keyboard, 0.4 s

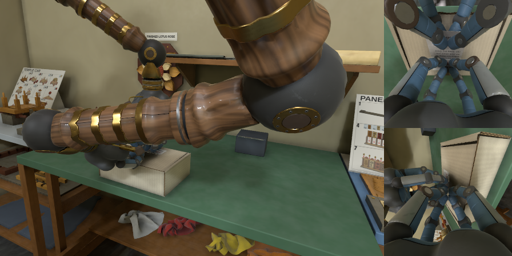R -151 255 647, 38 42 82, -77 64 3, 6, tips 0 -14 179, 14 0 179, 1 12 179, -13 0 179. L -117 267 719, 0 100 0, -94 0 -34, 14, tips 0 18 179, 17 0 179, 0 -16 178, -17 1 178. Base. Camera 360, 1 27 96, 100 -4 0

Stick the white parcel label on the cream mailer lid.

R> z43 thumb 0 -17 0 index 24 0 0 middle -1 26 -1 ring -18 0 0 L> z6 index 1 0 1 middle 0 -2 1 ring -1 -1 0
